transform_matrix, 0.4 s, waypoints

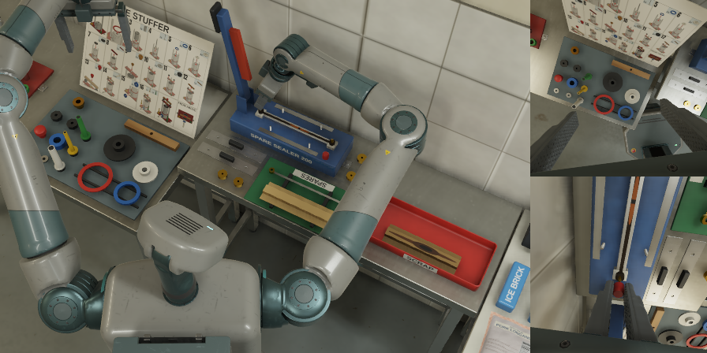R 710 -153 933, 17 30 -94, -87 50 0, 17. L 682 231 1192, 0 0 -100, 0 -100 0, 128. Base. Camera -488 -181 2447, 53 1 -85, 0 -100 -2
right matrix: -0.468 -0.867 0.172 0.710 -0.814 0.498 0.297 -0.153 -0.343 -0.002 -0.939 0.933; gripper: 0.017
left matrix: 1.000 0.001 -0.003 0.682 0.001 -1.000 0.002 0.231 -0.003 -0.002 -1.000 1.192; gripper: 0.128
base: 0.000 0.000 0.000

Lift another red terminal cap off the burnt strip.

right matrix: -0.467 -0.867 0.173 0.700 -0.815 0.498 0.297 -0.147 -0.343 -0.003 -0.939 0.937; gripper: 0.008
left matrix: 1.000 0.001 -0.001 0.681 0.001 -1.000 0.002 0.231 -0.001 -0.002 -1.000 1.192
